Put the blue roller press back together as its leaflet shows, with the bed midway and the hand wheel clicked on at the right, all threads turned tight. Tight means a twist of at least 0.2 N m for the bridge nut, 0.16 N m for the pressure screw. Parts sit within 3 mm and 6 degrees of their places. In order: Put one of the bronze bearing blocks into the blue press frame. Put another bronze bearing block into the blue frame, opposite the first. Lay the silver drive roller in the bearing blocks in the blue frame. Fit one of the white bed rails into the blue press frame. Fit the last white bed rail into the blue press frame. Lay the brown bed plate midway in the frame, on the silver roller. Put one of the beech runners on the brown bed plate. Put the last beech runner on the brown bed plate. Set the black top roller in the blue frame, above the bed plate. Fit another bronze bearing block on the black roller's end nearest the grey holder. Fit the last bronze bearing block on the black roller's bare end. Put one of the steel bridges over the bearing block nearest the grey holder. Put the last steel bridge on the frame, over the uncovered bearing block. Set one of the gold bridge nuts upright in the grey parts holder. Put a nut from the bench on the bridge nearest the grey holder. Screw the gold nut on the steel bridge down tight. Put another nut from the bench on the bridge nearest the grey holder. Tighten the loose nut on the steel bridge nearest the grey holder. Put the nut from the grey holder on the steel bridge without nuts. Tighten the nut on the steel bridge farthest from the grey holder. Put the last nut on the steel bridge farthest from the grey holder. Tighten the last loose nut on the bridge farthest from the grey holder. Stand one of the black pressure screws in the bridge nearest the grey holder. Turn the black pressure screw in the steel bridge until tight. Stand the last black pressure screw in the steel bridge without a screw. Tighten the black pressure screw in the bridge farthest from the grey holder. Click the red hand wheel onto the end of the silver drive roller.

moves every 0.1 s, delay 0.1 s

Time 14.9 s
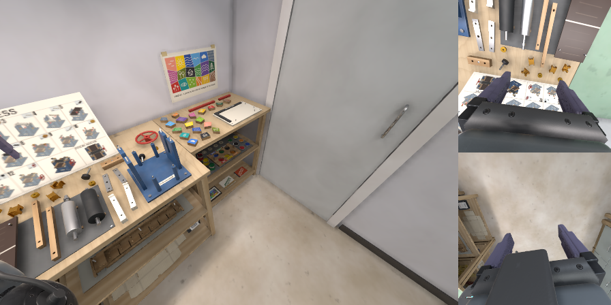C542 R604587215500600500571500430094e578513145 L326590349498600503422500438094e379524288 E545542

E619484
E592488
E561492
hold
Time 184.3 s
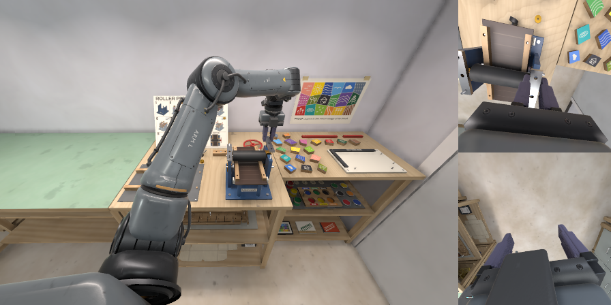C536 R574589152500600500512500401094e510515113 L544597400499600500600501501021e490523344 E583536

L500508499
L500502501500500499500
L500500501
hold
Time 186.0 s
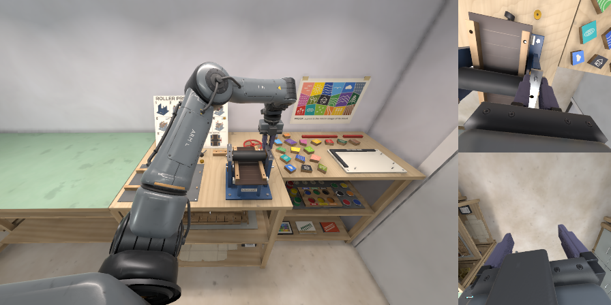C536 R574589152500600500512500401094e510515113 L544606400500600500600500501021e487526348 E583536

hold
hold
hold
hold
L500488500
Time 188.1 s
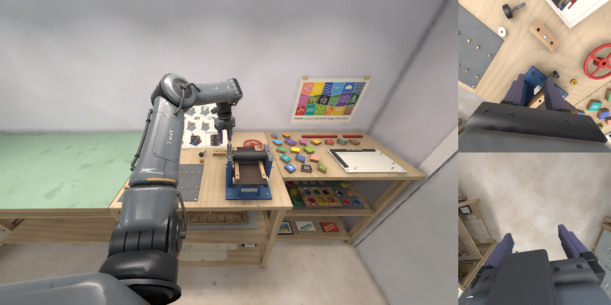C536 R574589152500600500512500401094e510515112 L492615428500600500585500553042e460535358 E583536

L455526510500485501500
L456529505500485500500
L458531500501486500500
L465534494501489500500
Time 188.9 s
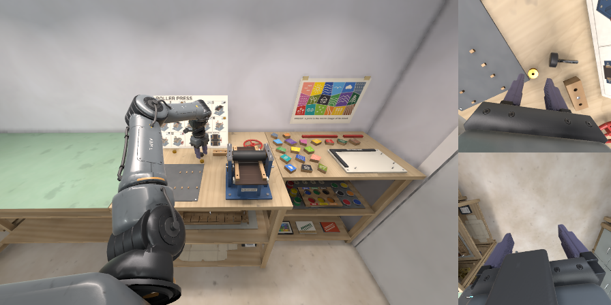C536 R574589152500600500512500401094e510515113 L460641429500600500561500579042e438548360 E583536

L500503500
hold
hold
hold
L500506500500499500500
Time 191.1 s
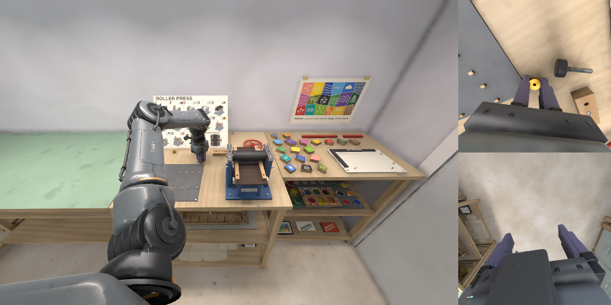C536 R574589152500600500512500401094e510515113 L459650429500600500560500580022e437553362 E583536

L502479499
L510471497500499500500
L519468494500497500500
L526465493500494500500
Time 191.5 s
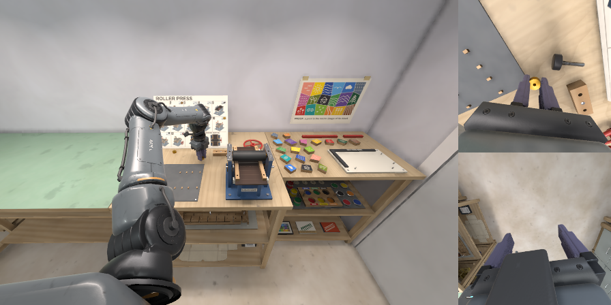C536 R574589152500600500512500401094e510515113 L461643428500600500560500580022e437549360 E583536

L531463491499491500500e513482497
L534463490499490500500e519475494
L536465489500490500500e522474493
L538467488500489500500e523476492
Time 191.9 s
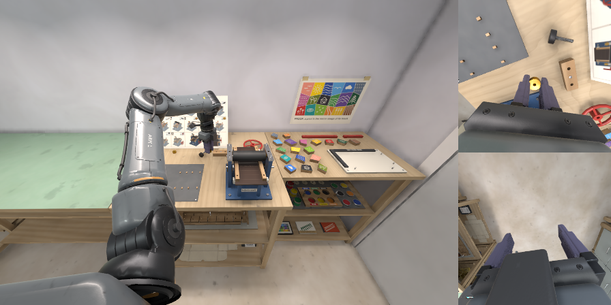C536 R574589152500600500512500401094e510515113 L474627424500600500550500587022e442540358 E583536

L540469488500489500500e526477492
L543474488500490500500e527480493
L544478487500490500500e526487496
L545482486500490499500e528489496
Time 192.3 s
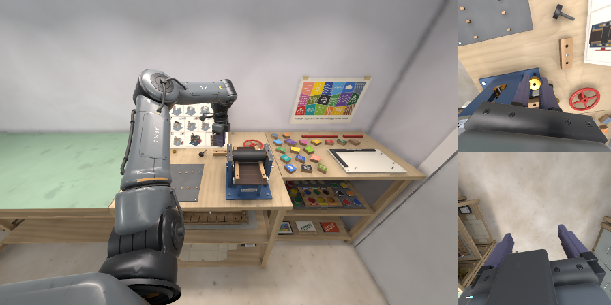C536 R574589152500600500512500401094e510515113 L492613419499600501535500594018e453530354 E583536

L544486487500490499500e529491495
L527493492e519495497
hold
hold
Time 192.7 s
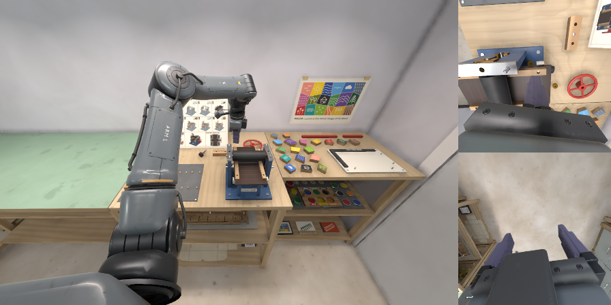C536 R574589152500600500512500401094e510515113 L509607414499600500522500597000e464526352 E583536

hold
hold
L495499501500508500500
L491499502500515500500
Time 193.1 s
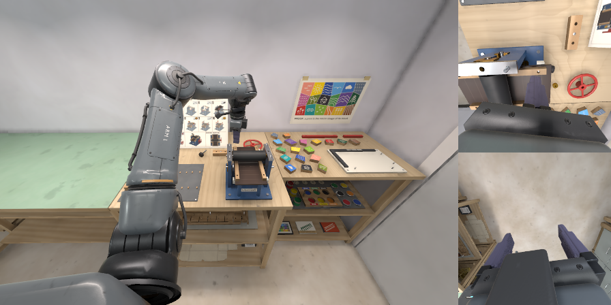C536 R574589152500600500512500401094e510515113 L509607414500600500522500597000e464526352 E583536

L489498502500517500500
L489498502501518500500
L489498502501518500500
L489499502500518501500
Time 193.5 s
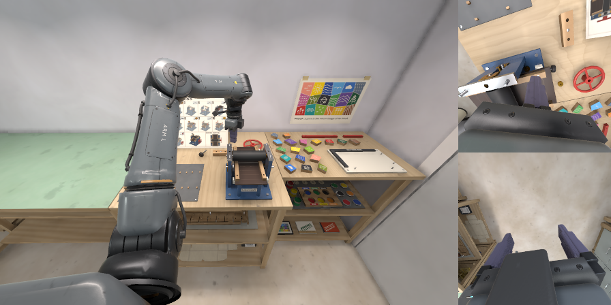C536 R574589152500600500512500401094e510515113 L505606415500600501546499589000e461524351 E583536

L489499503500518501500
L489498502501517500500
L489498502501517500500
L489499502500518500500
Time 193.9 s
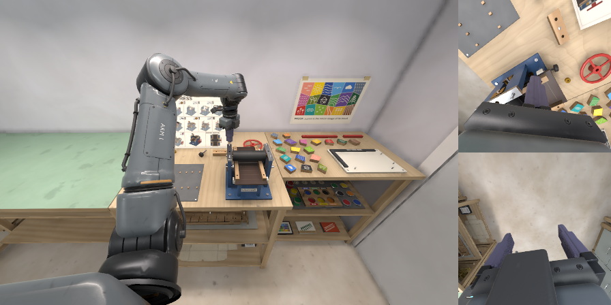C536 R574589152500600500512500401094e510515113 L500606416499600502568499573000e459522349 E583536

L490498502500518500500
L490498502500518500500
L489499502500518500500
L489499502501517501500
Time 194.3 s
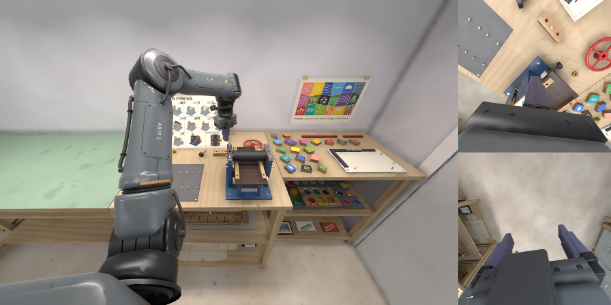C536 R574589152500600500512500401094e510515113 L495605417500600502586499551000e458520347 E583536

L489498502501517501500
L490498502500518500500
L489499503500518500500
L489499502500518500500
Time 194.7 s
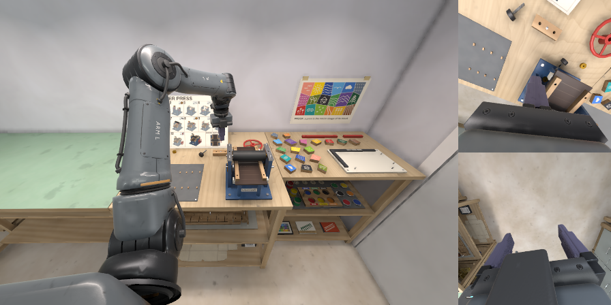C536 R574589152500600500512500401094e510515113 L490604417500600502597499526000e457518345 E583536

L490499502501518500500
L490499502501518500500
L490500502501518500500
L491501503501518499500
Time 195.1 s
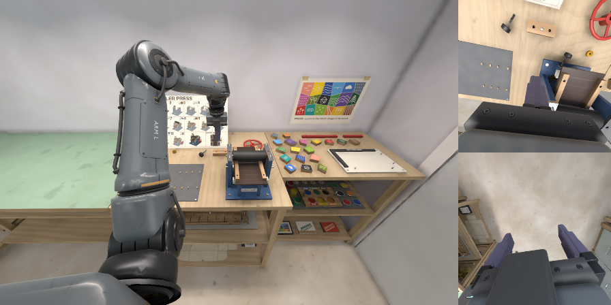C536 R574589152500600500512500401094e510515113 L485604418501600503600499498000e455516343 E583536

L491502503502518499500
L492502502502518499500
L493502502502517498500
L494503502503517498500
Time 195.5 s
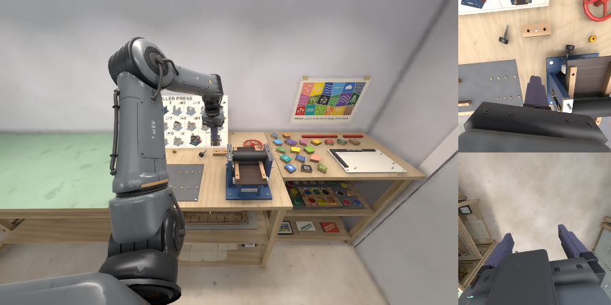C536 R574589152500600500512500401094e510515113 L481605420504600505594498467000e452514341 E583536

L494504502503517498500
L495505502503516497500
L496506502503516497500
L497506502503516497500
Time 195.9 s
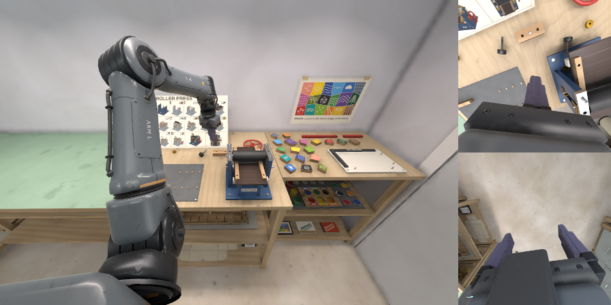C536 R574589152500600500512500401094e510515113 L479606420509599508585497447000e449514340 E583536

L498507502504516496500
L498508502504515495500
L499508502504516495500
L500509502504516495500
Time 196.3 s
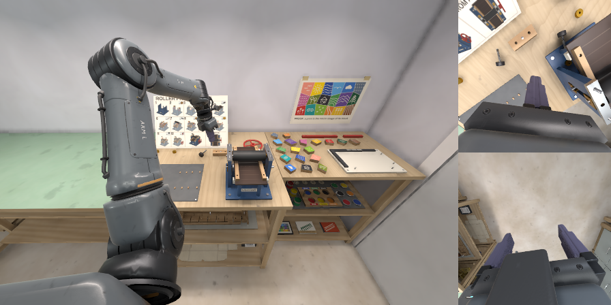C536 R574589152500600500512500401094e510515113 L478610421517598510569496427000e444515340 E583536

L501510501504516494500
L501510501504516493500
L502509501504516492500
L503509501503515492500
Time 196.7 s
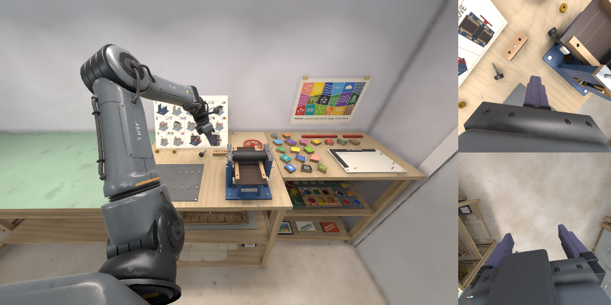C536 R574589152500600500512500401094e510515113 L478614422528595511548496412000e439518341 E583536

L504510500502514492500
L504510500502514491500
L505510499501514490500
L506509499501513490500
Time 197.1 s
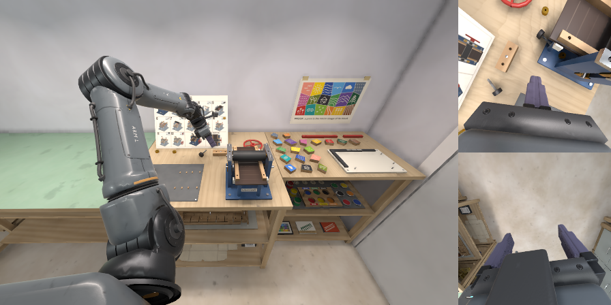C536 R574589152500600500512500401094e510515113 L480618422542590506526495404000e433524344 E583536

L508510499501513490500
L508510499500513489500
L509510498499512489500
L509509498498512488500
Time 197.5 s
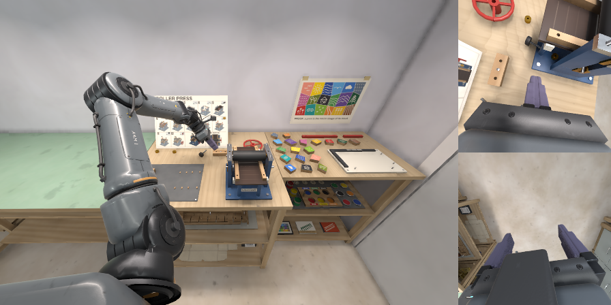C536 R574589152500600500512500401094e510515113 L483622422556583497505493400000e428533348 E583536

L510509497498512487500
L510510497498512487500
L510510497498512487500
L510510497498512487500
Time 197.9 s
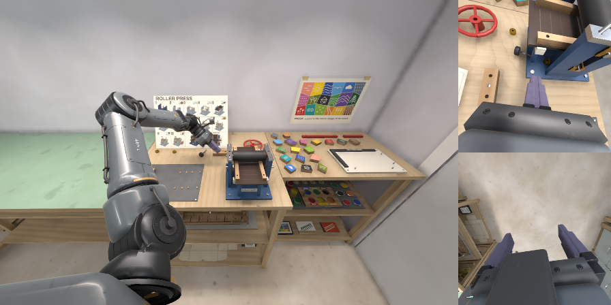C536 R574589152500600500512500401094e510515113 L488627420570568481482491402000e424550355 E583536

L509510498498512487500
L509510497498512487500
L509510497498512487500
L509510497498512487500
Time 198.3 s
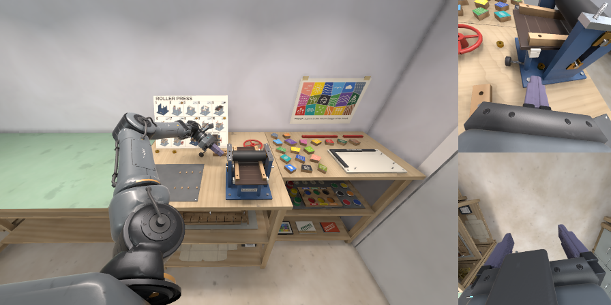C536 R574589152500600500512500401094e510515113 L491631419577555467465493407000e425563359 E583536

L510510496498511488500
L512511495498510489500
L513510494499508492500
L514510492499505495500
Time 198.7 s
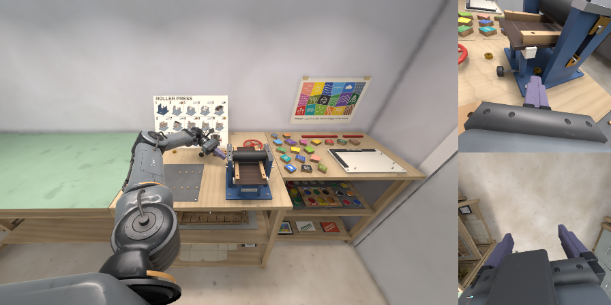C536 R574589152500600500512500401094e510515113 L496636418579539452448498414000e431580363 E583536

L515512491
L515512490
L509508493
hold
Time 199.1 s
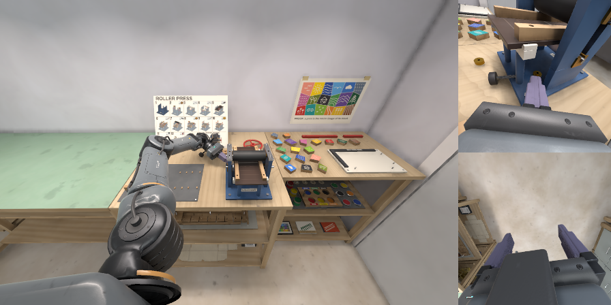C536 R574589152500600500512500401094e510515113 L502640413578535448444500417000e434584364 E583536

hold
hold
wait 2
L500500501
hold
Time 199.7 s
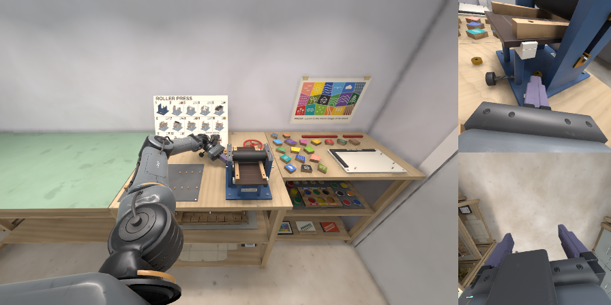C536 R574589152500600500512500401094e510515113 L503641413578535448445500417000e434584364 E583536

hold
hold
L506501495500503500500
L511502491500506500500
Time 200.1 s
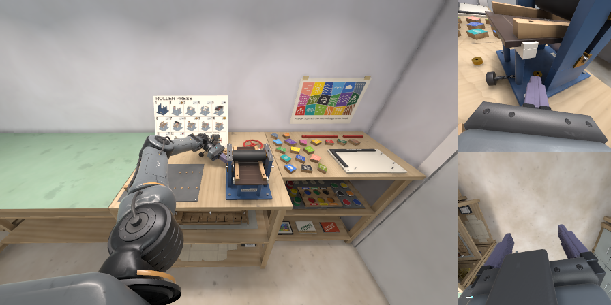C536 R574589152500600500512500401094e510515113 L503641413578535448444500417000e434584364 E583536

L513501490500506500500
L512501491500504500500
L511501491500503500500
L511500491
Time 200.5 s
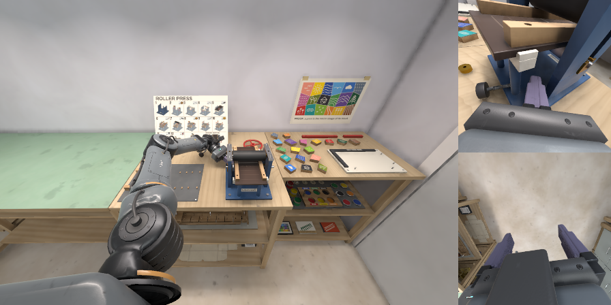C536 R574589152500600500512500401094e510515113 L508642409574535442438500421000e438583365 E583536

L510499492
L509500492
L510500492
L510500493
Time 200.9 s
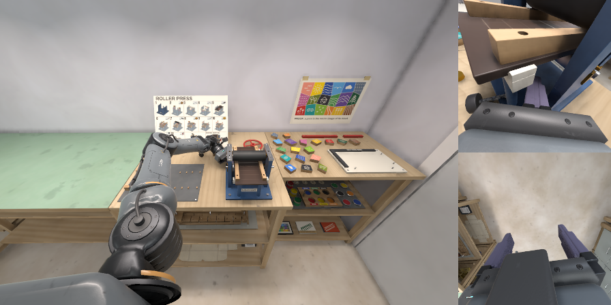C536 R574589152500600500512500401094e510515113 L513642405573535441437500422000e437582365 E583536

L506502496
L501503499
L500503500
L500503500
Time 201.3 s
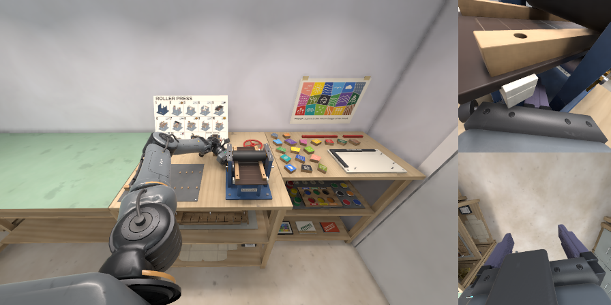C536 R574589152500600500512500401094e510515113 L515643403573535441437500422000e438581365 E583536

hold
L499503500
hold
hold
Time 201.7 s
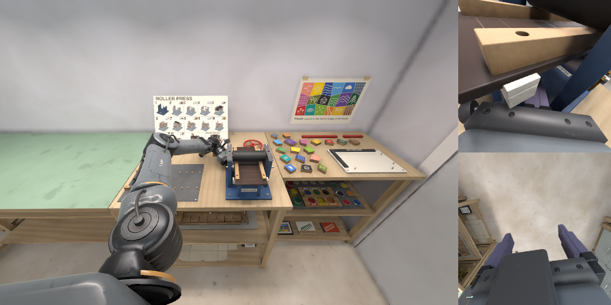C536 R574589152500600500512500401094e510515112 L515643403573534441437500422000e438582365 E583536

L496502502501499501500
L494502504501498501500
L494502506500497501500
L494502506
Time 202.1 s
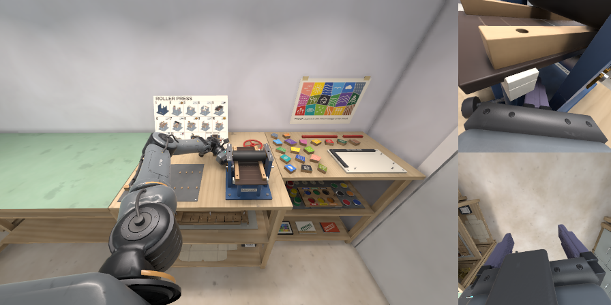C536 R574589152500600500512500401094e510515112 L514643405574535443439500421000e437582365 E583536

L494502506500498500500
L494502506500497500500
L494502505500497501500
L494502505500498501500
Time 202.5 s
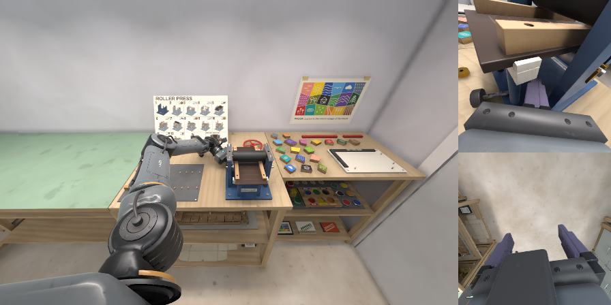C536 R574589152500600500512500401094e510515113 L512643407576534445442500419000e436583365 E583536

L494502506500498501500
L495502506501498500500
L495502505501498500500
L495502505500498501500
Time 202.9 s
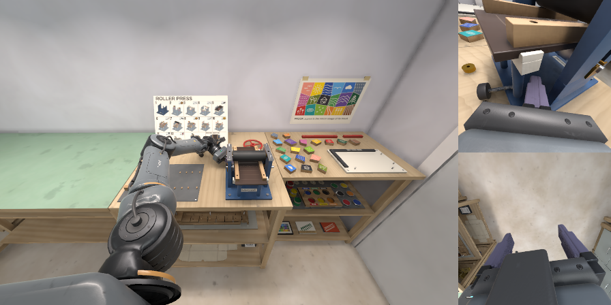C536 R574589152500600500512500401094e510515113 L510643410578535448444501417000e435583364 E583536

L494502505500498501500
L495502505500498501500
L495502505500497501500
L495502505
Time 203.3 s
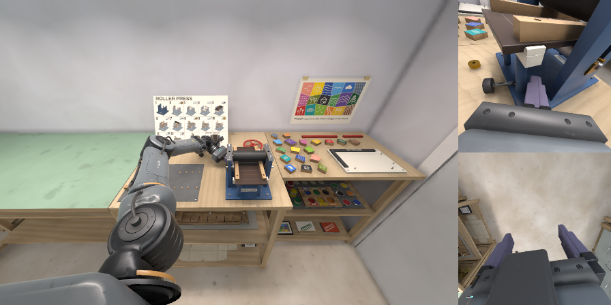C536 R574589152500600500512500401094e510515113 L509643412579535449446500416000e435584364 E583536

L496502503500499500500
hold
L499499500
L498497500
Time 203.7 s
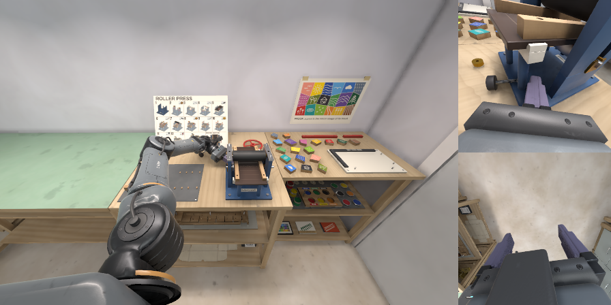C536 R574589152500600500512500401094e510515113 L508643413580535451447500415000e434584364 E583536

L496495502
L494496504
L490497506
L486499508500498500500
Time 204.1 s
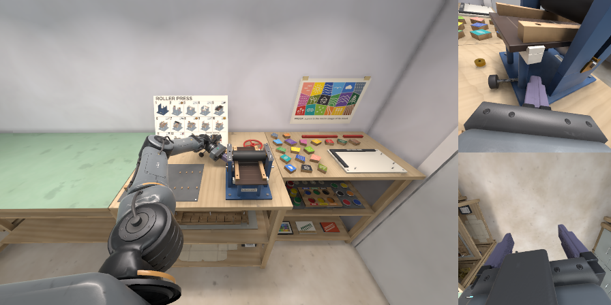C536 R574589152500600500512500401094e510515113 L506641414580535451447500415000e434583364 E583536

L484501506500493501500
L484501503501488501500
L484501502501485501500
L486500501501485501529
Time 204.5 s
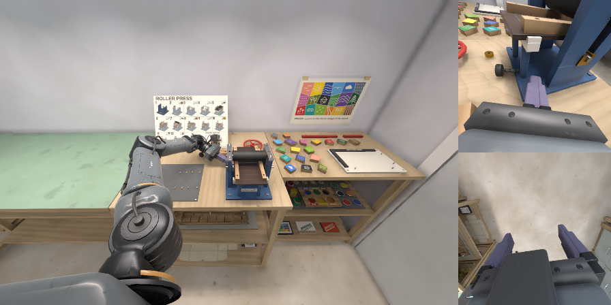C536 R574589152500600500512500401094e510515113 L499641416585536462459500409000e428582361 E583536

L492499500500491501500
hold
L501500501
hold
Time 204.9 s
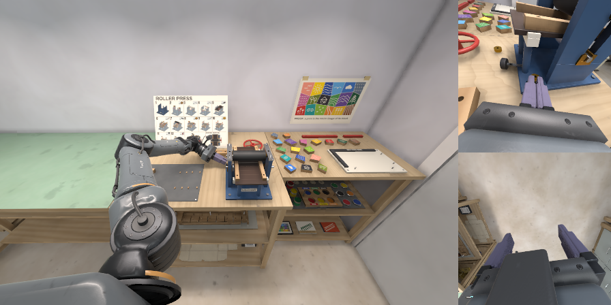C536 R574589152500600500512500401094e510515113 L496641416588537472469500405019e419578357 E583536

hold
hold
L500500500
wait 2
L505502498
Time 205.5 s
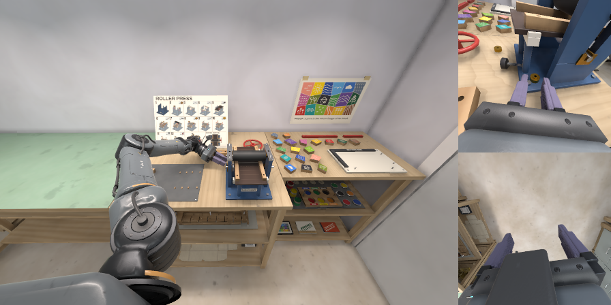C536 R574589152500600500512500401094e510515113 L496641416588537471469500405029e419578357 E583536

L510503496
L512504495500501499500
L511504495
L510504496
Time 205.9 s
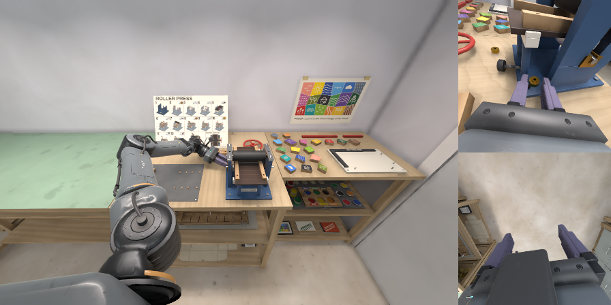C536 R574589152500600500512500401094e510515113 L500643415588537471469500405029e420579358 E583536

L508504497
L506503498
L505503498
L505504498
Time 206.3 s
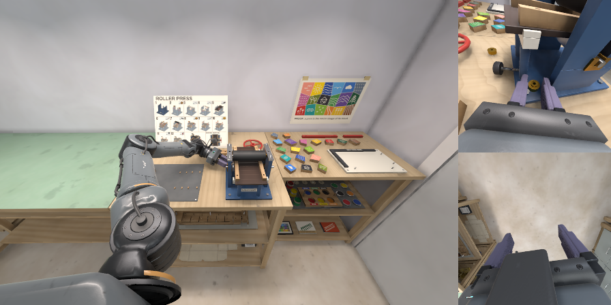C536 R574589152500600500512500401094e510515113 L503644413588537471469500405029e421579358 E583536

L505504498
hold
L502501500
hold
hold
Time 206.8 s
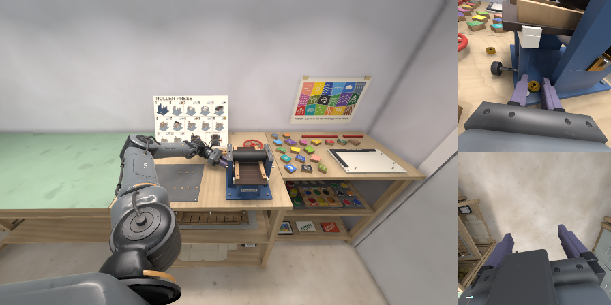C536 R574589152500600500512500401094e510515113 L505645413588537471469500405029e422580359 E583536

L503501499500501500500
hold
hold
L503501499
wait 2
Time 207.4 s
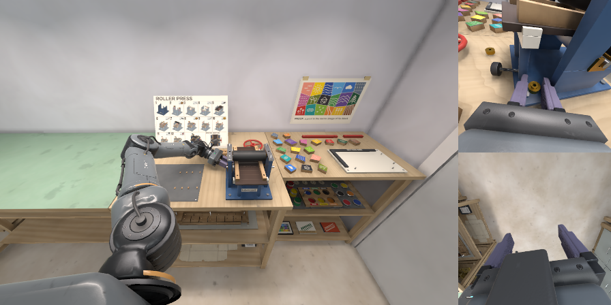C536 R574589152500600500512500401094e510515113 L505645413588537470468500405029e423580359 E583536

hold
L502501499500500500471
hold
hold
hold
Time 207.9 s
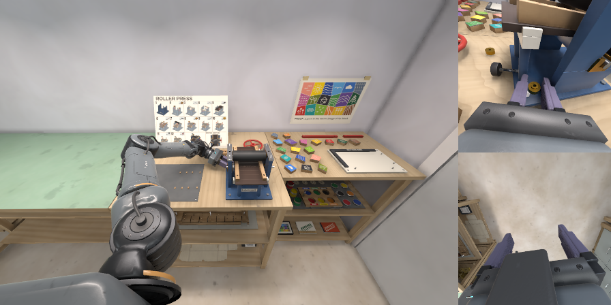C536 R574589152500600500512500401094e510515112 L505645413588537470468500405024e423580359 E583536

hold
hold
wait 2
L498499500
L497496501
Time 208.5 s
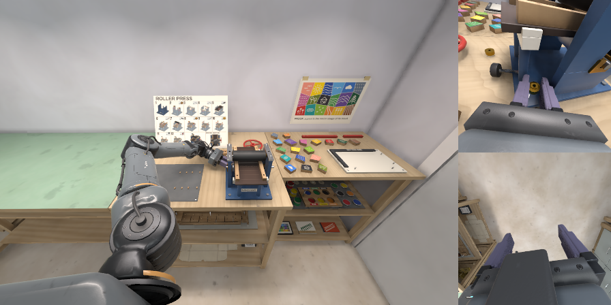C536 R574589152500600500512500401094e510515113 L506645413588537470468500405024e423580359 E583536

L493494503
L489495504
L484496505
L481497506
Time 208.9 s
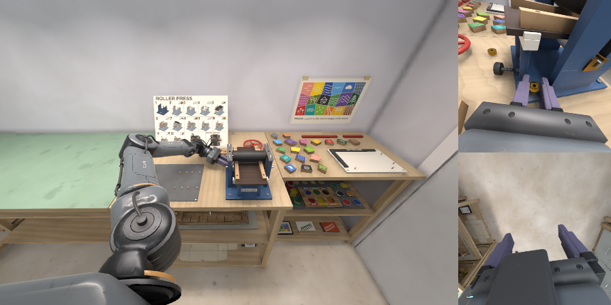C536 R574589152500600500512500401094e510515113 L502643414588537470468500405024e422579359 E583536

L480496506500499501500
L479496506501498503500
L479496506502498506500
L479495505502497508500
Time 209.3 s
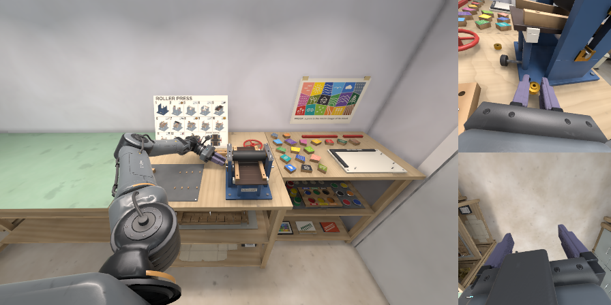C536 R574589152500600500512500401094e510515113 L493642417587540472470500405024e419577357 E583536

L478495504502495511500
L477495504503495512500
L480494503503496512500
L483495502502496511500
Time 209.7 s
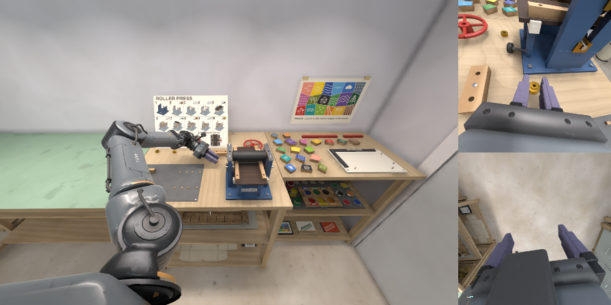C536 R574589152500600500512500401094e510515113 L483640419581555480476499403024e417565355 E583536

L484497502502496510500
L485499502502497510500
L486500501501497511500
L487500500501496512500
